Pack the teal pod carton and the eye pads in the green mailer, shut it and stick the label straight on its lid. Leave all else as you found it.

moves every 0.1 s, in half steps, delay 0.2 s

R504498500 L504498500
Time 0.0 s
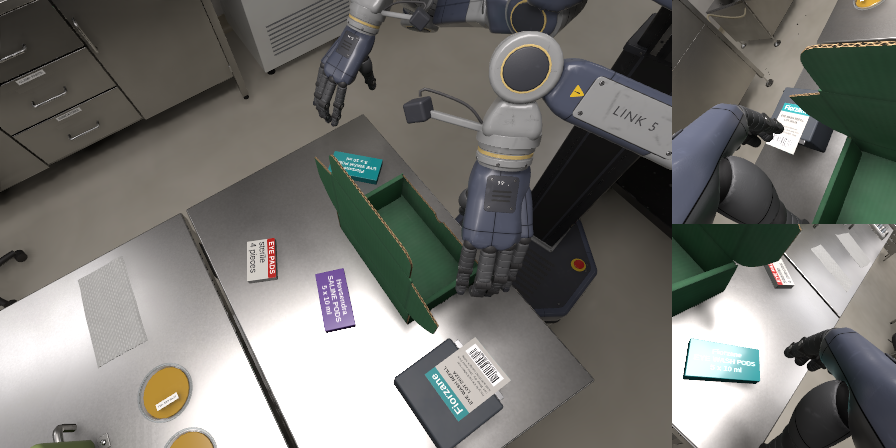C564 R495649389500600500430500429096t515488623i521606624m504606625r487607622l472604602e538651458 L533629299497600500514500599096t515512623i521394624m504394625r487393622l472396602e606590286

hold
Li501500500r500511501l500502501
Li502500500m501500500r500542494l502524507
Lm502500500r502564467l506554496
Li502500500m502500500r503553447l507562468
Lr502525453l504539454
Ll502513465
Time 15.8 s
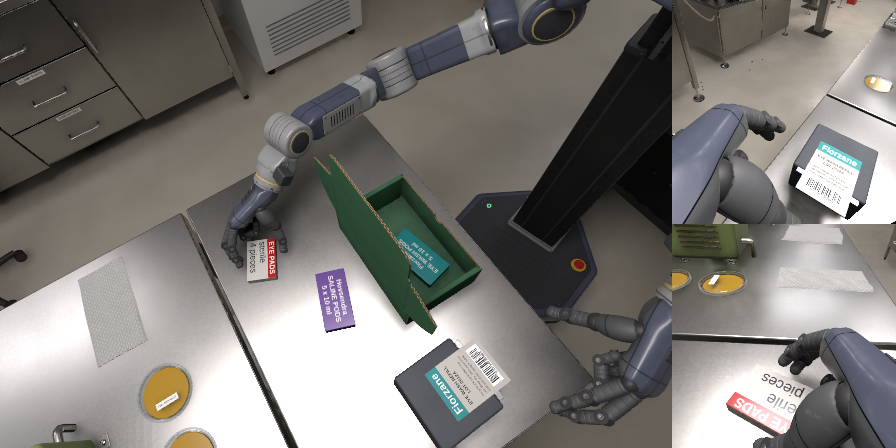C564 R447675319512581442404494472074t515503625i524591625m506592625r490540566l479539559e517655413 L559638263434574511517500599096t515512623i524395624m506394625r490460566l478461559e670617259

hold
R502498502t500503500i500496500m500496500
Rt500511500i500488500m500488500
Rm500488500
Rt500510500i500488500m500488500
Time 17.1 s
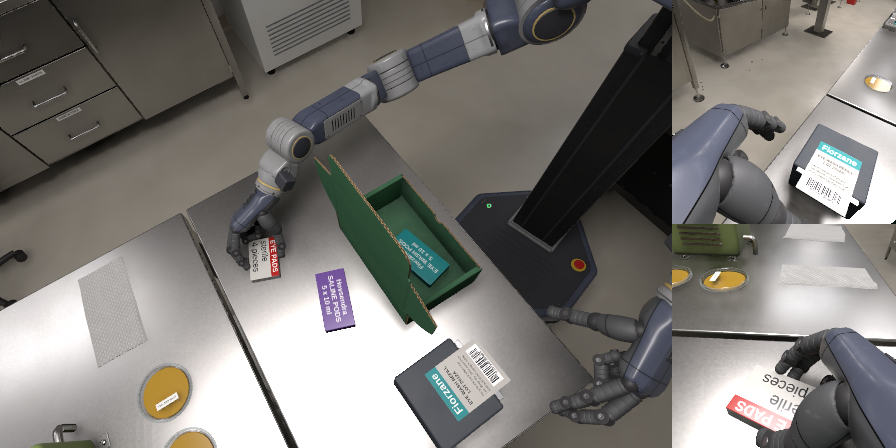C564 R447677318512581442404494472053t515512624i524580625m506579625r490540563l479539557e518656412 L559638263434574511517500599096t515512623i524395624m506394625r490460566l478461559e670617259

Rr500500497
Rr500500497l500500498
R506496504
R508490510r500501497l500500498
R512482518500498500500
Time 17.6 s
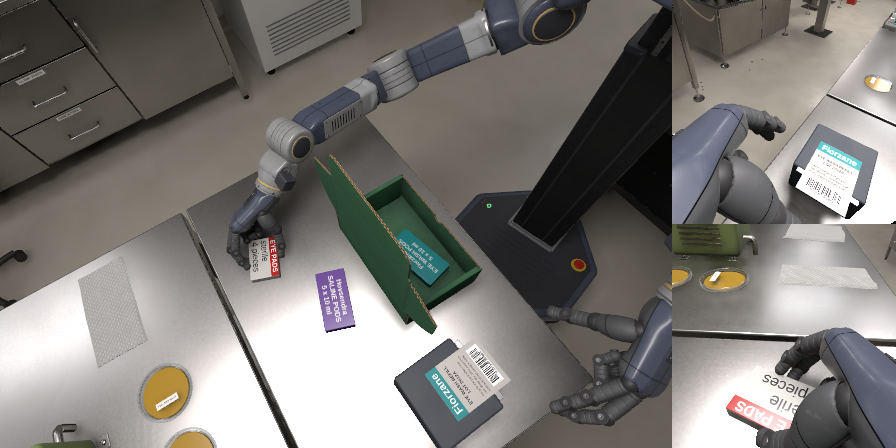C564 R447677318512581442404494472052t515511624i524580625m507578625r490540560l479540554e518656412 L559638263434574511517500599096t515512623i524395624m506394625r490460566l478461559e670617259

R518476526500496500500e500496524
R524474540500494500500t500516498i500496499m499489497r499501499l500501499e504498538
R534472554500492500500
R545472568500490500500
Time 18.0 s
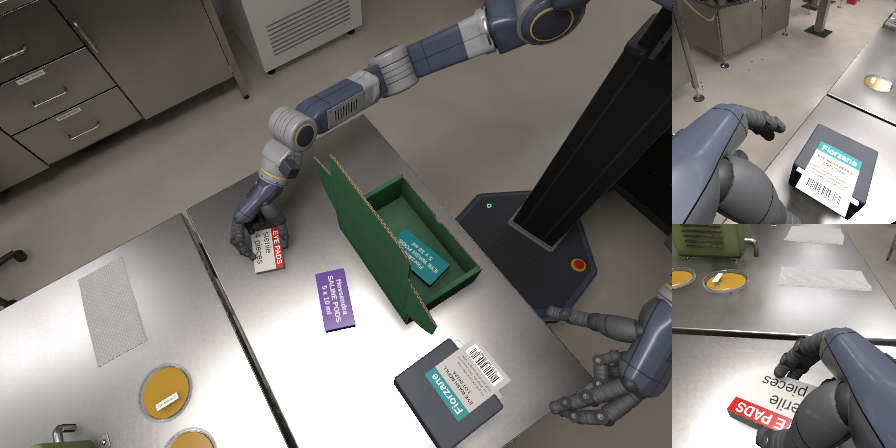C564 R450673323513581443405494470050t515512624i524576625m506579626r491541557l479540552e518656416 L559638263434574511517500599096t515512623i524395624m506394625r490460566l478461559e670617259

R555472578500488500500r500501499l500501499
R563472585500486500500
R571472587500482498500e541518564
R577472585500480498500e543512560
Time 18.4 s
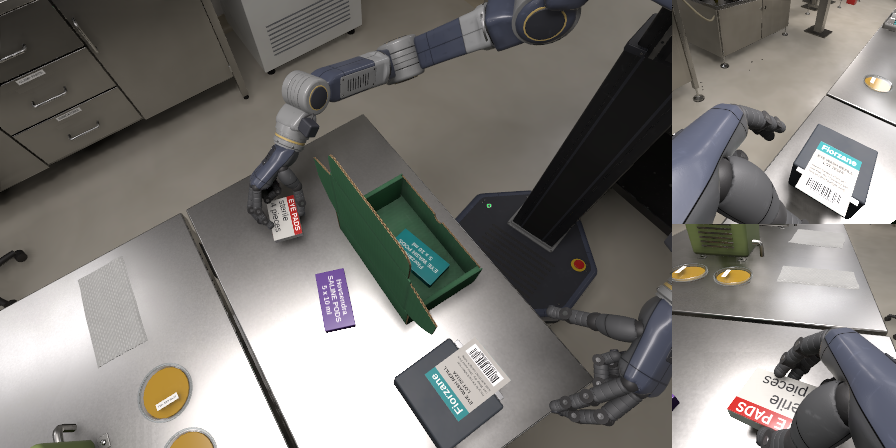C564 R460667338517581444407494463050t515512624i524576625m505579626r490542556l478541551e523660428 L559638263434574511517500599096t515512623i524395624m506394625r490460566l478461559e670617259

R583472577500478498500e544512552
R591468561500474498500e536510542
R596464541500470500500e526504532
R598460511500468500500
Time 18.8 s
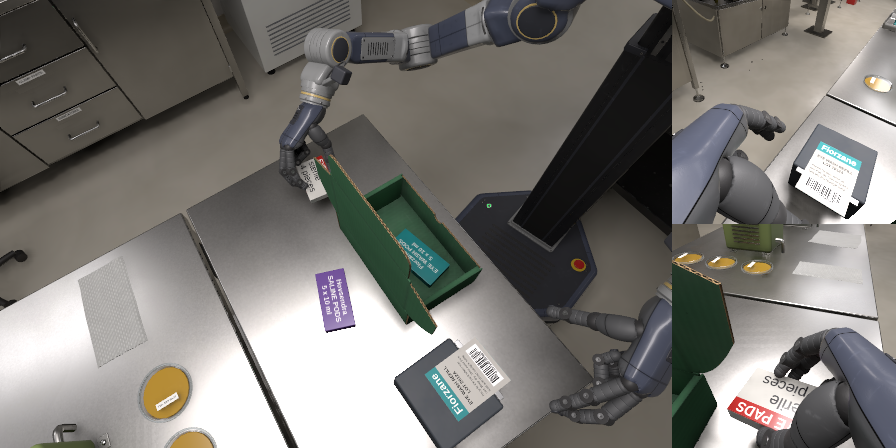C564 R477661356525581447414494450050t515512624i524576625m505579626r490542556l478542551e534664441 L559638263434574511517500599096t515512623i524395624m506394625r490460566l478461559e670617259

R598460479500468498500
R594466449500472498500
R585474427500476500500e466484474
R577484413500480500500e460482466
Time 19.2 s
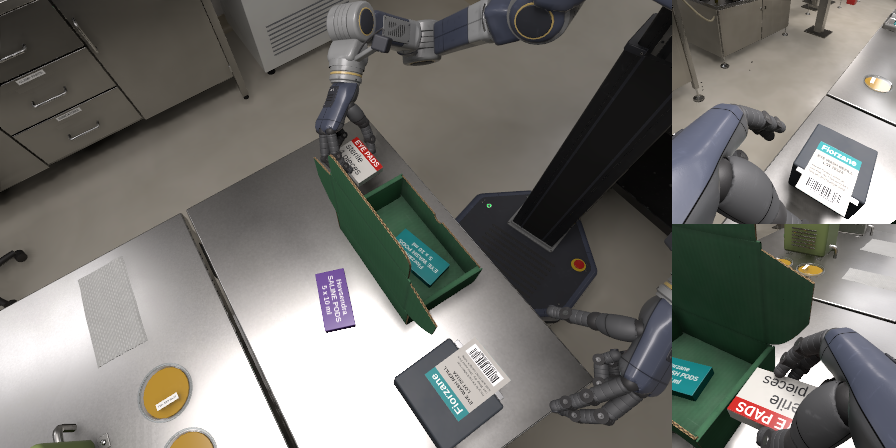C564 R499653356536581454427494432050t515512624i524576625m505579626r490542556l478542551e537664445 L559638263434574511517500599096t515512623i524395624m506394625r490460566l478461559e670617259

R571494407500486498500e460488452
R563506403500492498500e464494444
R553512404498496500500t499515498i499496500m501489497r500501500e469496440
R539514410498496500500e471494440
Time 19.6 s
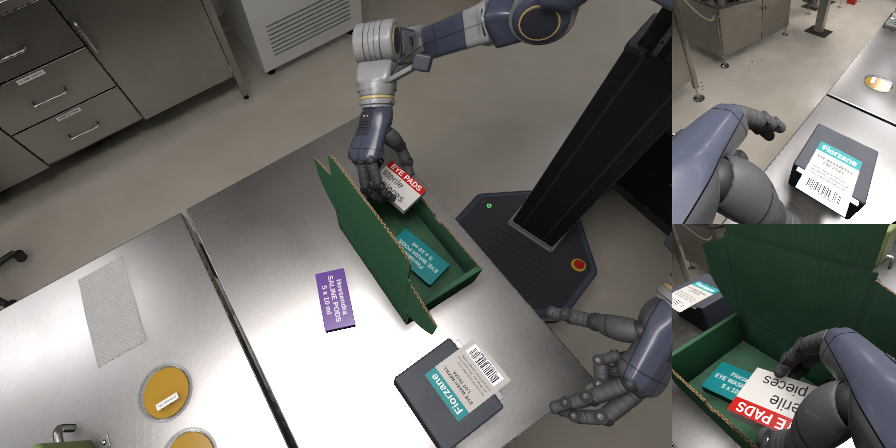C564 R515651337542581460436495423050t515512624i524576625m505579626r490542556l478542551e529661437 L559638263434574511517500599096t515512623i524395624m506394625r490460566l478461559e670617259

R525512424500496500500
R512508448500496500500
R504504470
R500500488
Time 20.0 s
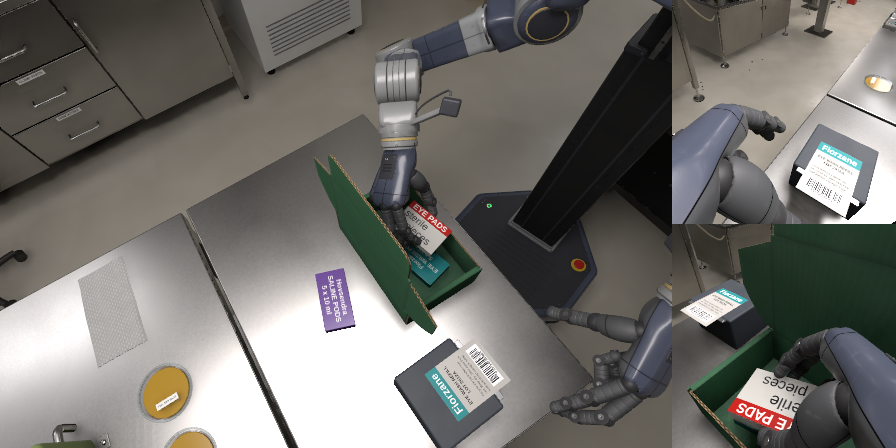C564 R523654318544581461439495421050t514512624i524576625m506579626r490543556l478542551e522660425 L559638263434574511517500599096t515512623i524395624m506394625r490460566l478461559e670617259

R500498500498500502500
hold
hold
hold
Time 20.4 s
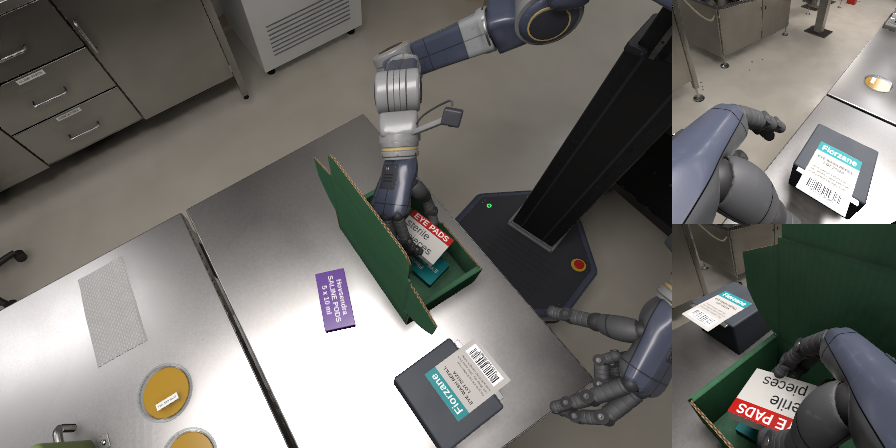C564 R523654315544581461440495420050t514512624i524576625m506579626r490543556l478542551e521659421 L559638263434574511517500599096t515512623i524395624m506394625r490460566l478461559e670617259

hold
R502506500500498500500
R502516500500496500500
R500532500500494500500t501515499
R500546500500494500500
R500552498500494500500
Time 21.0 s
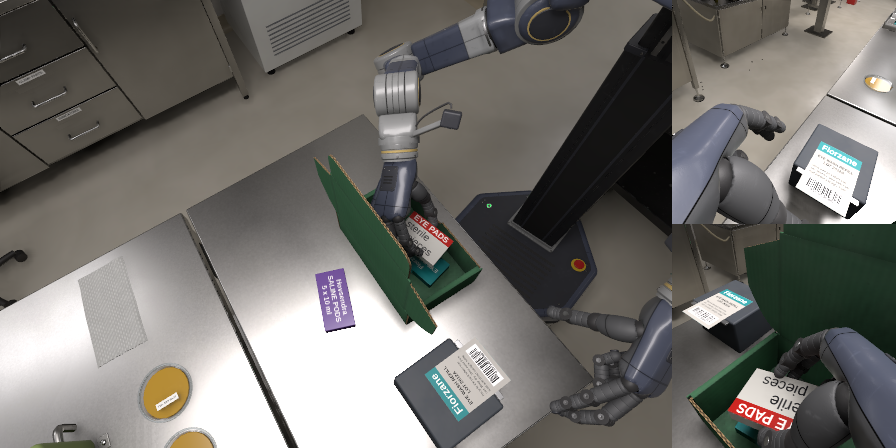C564 R523656315545581462441494419050t514512624i524576625m506579626r490543556l478542551e522660422 L559638263434574511517500599096t515512623i524395624m506394625r490460566l478461559e670617259

R502548500e520522508
R502540502
R502528502
R502516500
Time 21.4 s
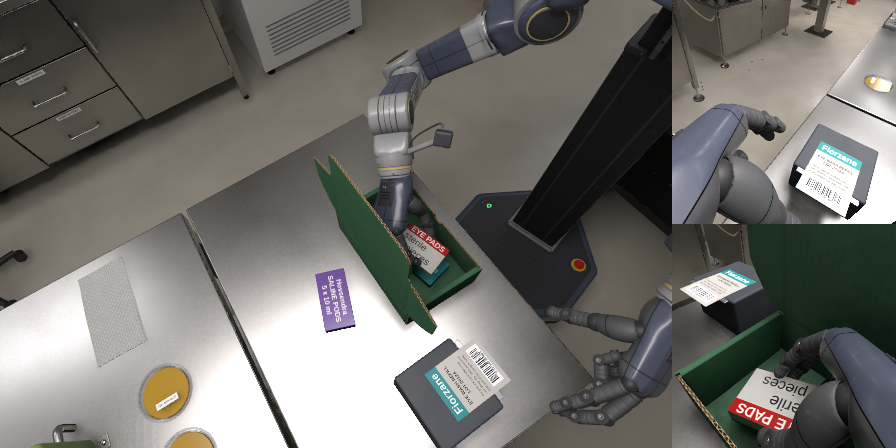C564 R523667315546581464445494417050t514512625i524576625m506579626r490543556l478542551e527666423 L559638263434574511517500599096t515512623i524395624m506394625r490460566l478461559e670617259

R502510500
R502506502
Rt501512499i499497500m500492498
R502504500t500504500i500499500m500497500
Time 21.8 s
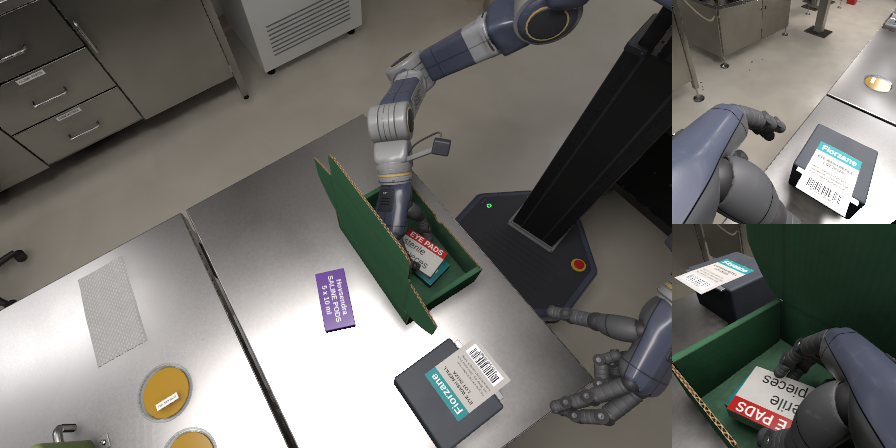C564 R523671315546581463444494417050t514512625i524576625m506579626r490543556l478542551e529669424 L559638263434574511517500599096t515512623i524395624m506394625r490460566l478461559e670617259

Rt500499500i500501500m500501500
Rt500498500i500502500m500502500
Rt500497500i499504500m500503500
Rt500496500i499506500m500504500
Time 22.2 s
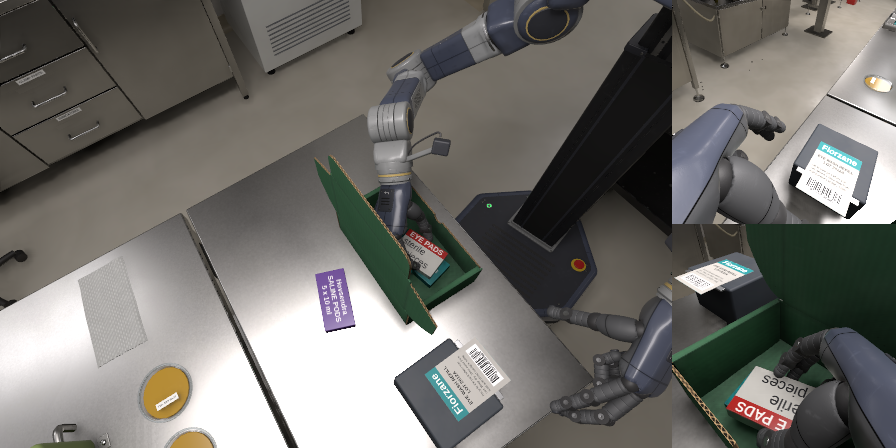C564 R523671315546581463444493417052t514511625i524576625m507580626r490543556l478542551e529669424 L559638263434574511517500599096t515512623i524395624m506394625r490460566l478461559e670617259

Rt500493500i499514501m500508500r500498503l500498504
Rt500496499i499514500r500497504l500499503
Rt500498500i499512500r500498506l501498506
Ri500503500m500501500
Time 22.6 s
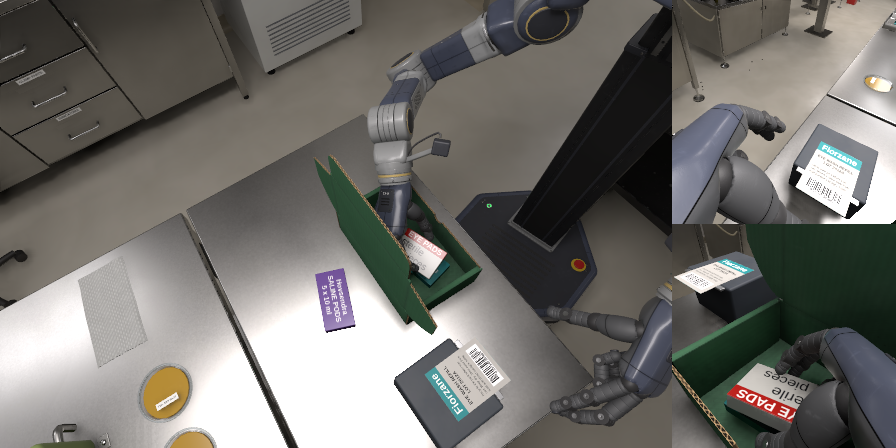C564 R522671315546581463444494417062t514507625i524583625m507585626r490543557l478541551e529669424 L559638263434574511517500599096t515512623i524395624m506394625r490460566l478461559e670617259

Rt501500500i500498500l500500503
Ri501496500r500500502l500500502
Ri500497500r500500502l500500502
Rr500500502
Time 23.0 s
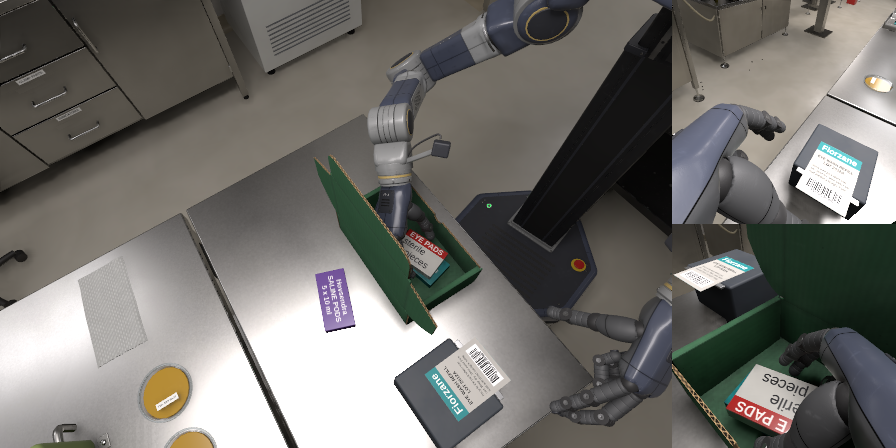C564 R523672315546581464444494417071t515505624i523592625m507589626r490541563l479539557e529669424 L559638263434574511517500599096t515512623i524395624m506394625r490460566l478461559e670617259

Ri500499500r500500502
R502498502l500500501
R502490502
R502480502r500500501
R502464506
R502448512500502500500
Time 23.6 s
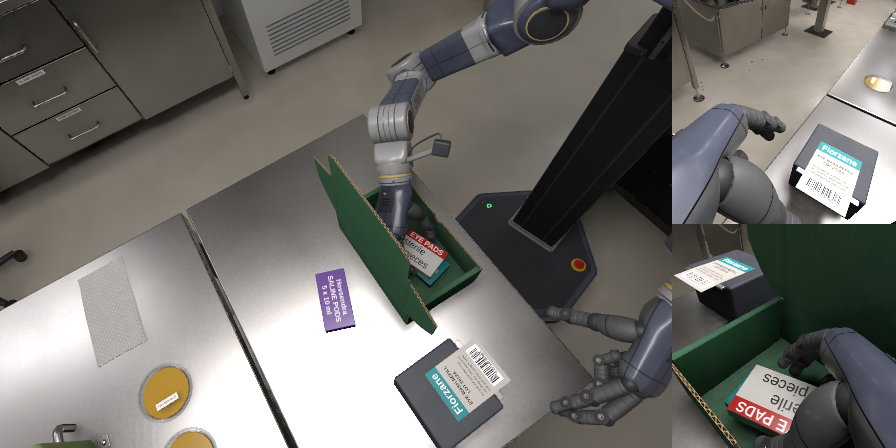C564 R523671315546581464444494417069t515505624i524589625m507589626r490540566l478539559e529668423 L559638263434574511517500599096t515512623i524395624m506394625r490460566l478461559e670617259

R500436524500508498500e480474510
R500430540498516494500e486472522
R501428560498524492500e496478536
R503428574496528490500e504484544
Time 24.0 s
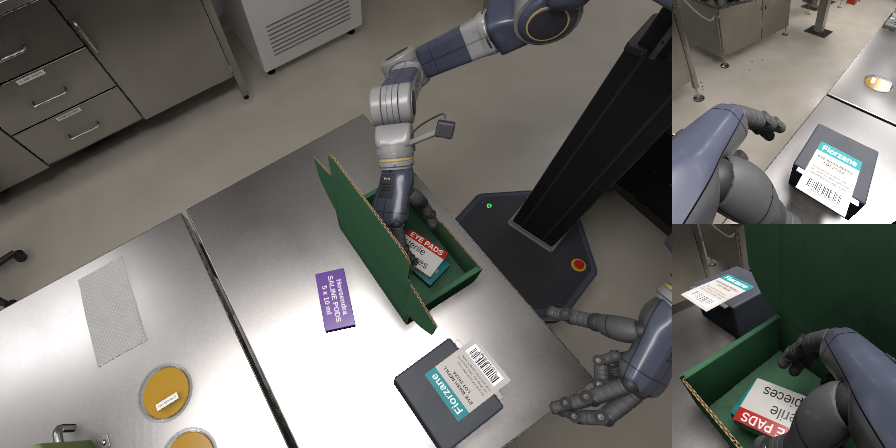C564 R523660318545581462442495419069t515505624i524589625m507589626r490540566l478539560e525664424 L559638263434574511517500599096t515512623i524395624m506394625r490460566l478461559e670617259

R503432580496530490500
R503438578498530490500
R503454560498522492500
R502472538500514494500
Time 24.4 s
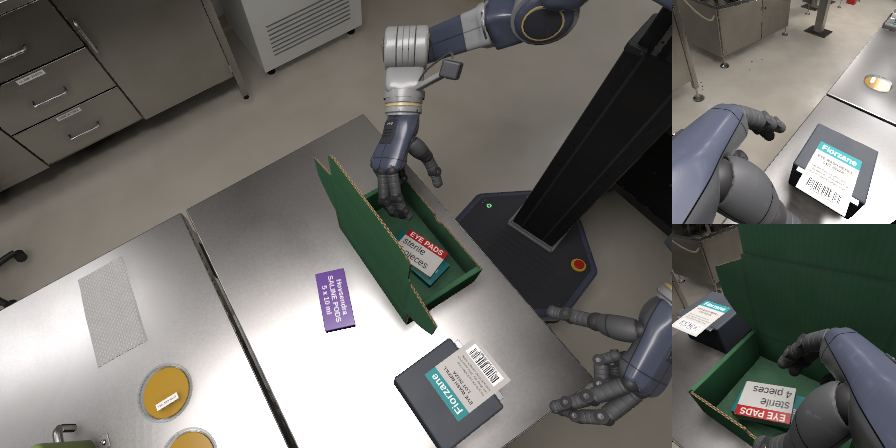C564 R523645332542577451426497433069t515505624i524589625m507589626r490540566l478539560e526660433 L559638263434574511517500599096t515512623i524395624m506394625r490460566l478461559e670617259

R502488518
hold
hold
hold
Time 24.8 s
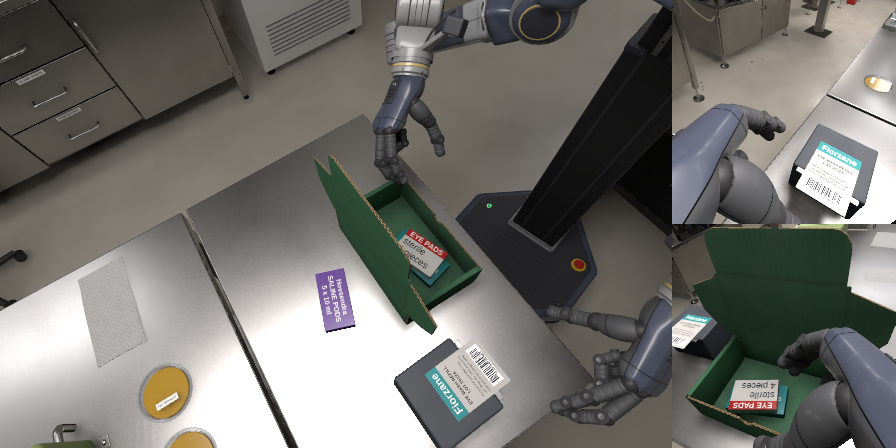C564 R523638341538575446418500442069t515505624i524589625m507589626r490540566l478539560e527657439 L559638263434574511517500599096t515512623i524395624m506394625r490460566l478461559e670617259

B498500495
B491499482
B482498464
R504496508 B474498449
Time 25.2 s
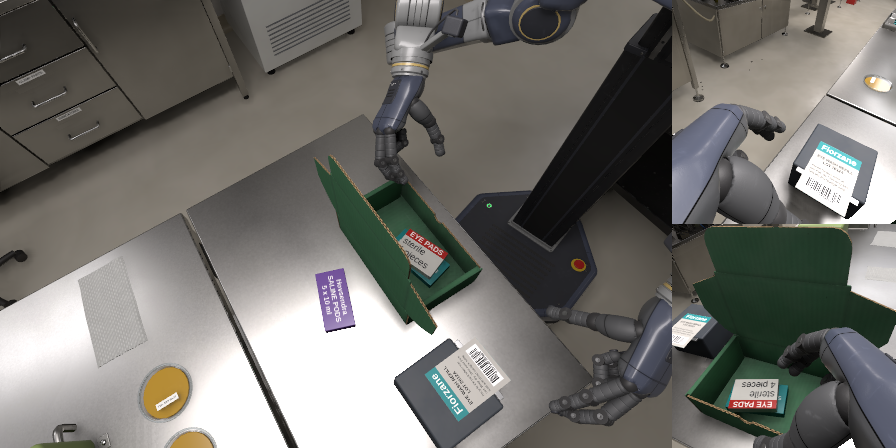C564 R523638342539575446418500442069t515505624i524589625m507589626r490540566l478539560e527657439 L558638263434574511517500599096t515512623i524395624m506394625r490460566l478461559e670617259

B470498442
L504496506500500500500 B470498443
B475499451
R498502494500500500500 L498504494 B483499465
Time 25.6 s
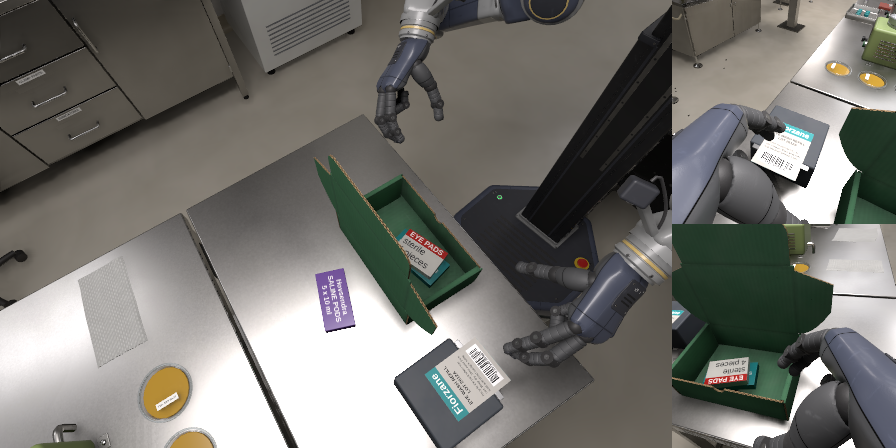C564 R525638366530575441411500454069t515505624i524589625m507589626r490540566l478539560e543657462 L549638283436574520531500595096t515512623i524395624m506394625r490460566l478461559e659617263

R498502492 B492500483
hold
hold
hold
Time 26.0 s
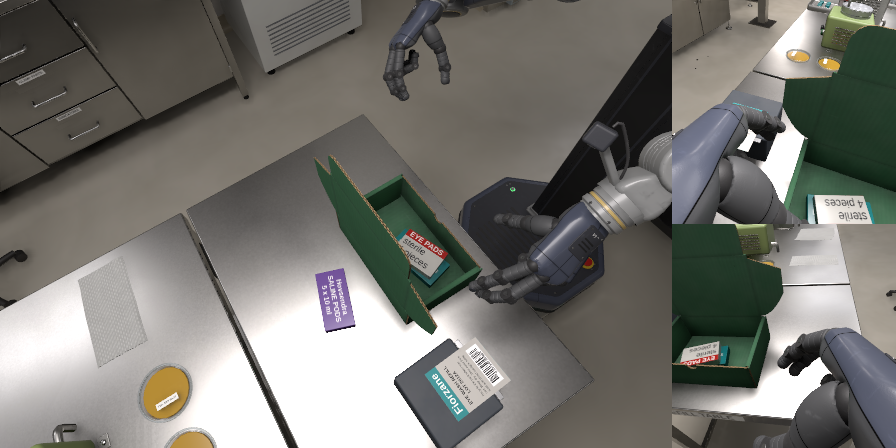C564 R529638384523574437406500465069t515505624i524589625m507589626r490540566l478539560e557658477 L544638300439574527541500591096t515512623i524395624m506394625r490460566l478461559e650617267

hold
hold
hold
hold
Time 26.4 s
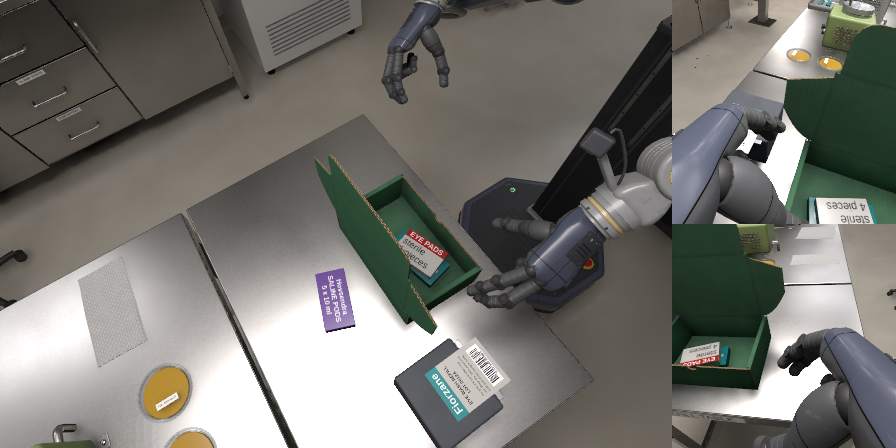C564 R528638383524575438407500464069t515505624i524589625m507589626r490540566l478539560e557658477 L544638298439574528541500591096t515512623i524395624m506394625r490460566l478461559e650617267

hold
R500492486500502508500t500503500i500499500m500499499 L498494486500504500500t500494501i500510501m500507500
R496486468502504516500t500507500i500497500m500497499r500500499l501500499 L492488470500510502500t500488501i500515501m500512500
R491476440504506530500t500502500i500499500m500499500r500499500l501500500 L480482444502520504500i500514500m500512500
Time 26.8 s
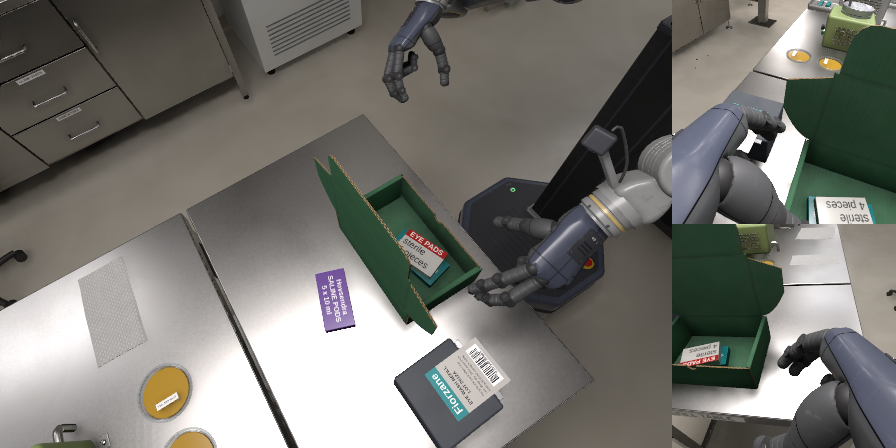C564 R528638383524575438407500465069t515505624i524589625m507589626r490540566l478539560e557658477 L544638299439574528541500591096t515512623i524395624m506394625r490460566l478461559e650617267

R487468414504508544500t500507500i500496500m500497500r500500499l501500499 L469476420504528506500t500487500i500511500m500512500
R485464402504510550500t499500500m500497500r500500501l500500501 L459472406506534508500t500487500i500512500m500512500
R485464400504512552500t500505500r500501500l500499500e427440421 L453470404508536510500t500486500i500513500m500512500e482524502
R485464402504512554500t500498500l500500501e437438407 L451476420508534512500t500487500i500512500m500512500e460524506
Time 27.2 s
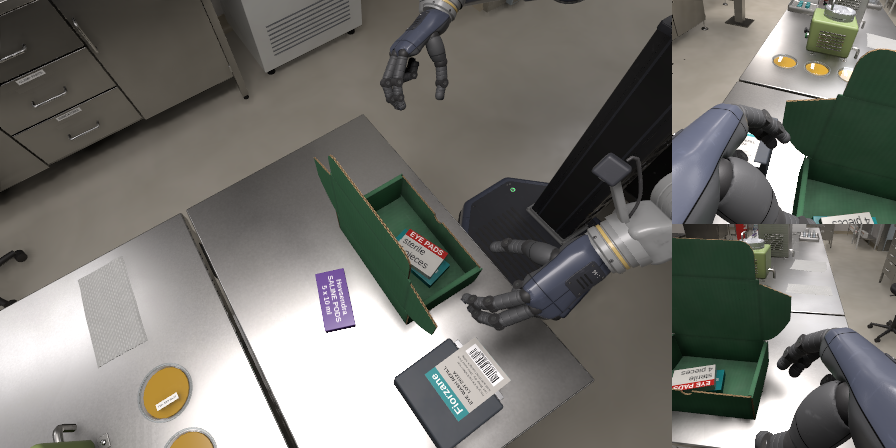C564 R525633371504579439407480468063t515509624i524587625m507587625r490540566l479539559e547651470 L539634288442572537554500584076t515499624i524411625m506407625r490460566l478461559e655621266

R487464404504512556500e449446398 L455482438506528510500t500489500i500512500m500512500
R489464404504512556500e459450396 L470492464504518506500t500490500i500505500m500512500
R491464406504512556500r500499500e471456396 L482498486502510504500t500491500i500505500m500505500
R491462406504512554500e483458394 Lt500498500m500505500
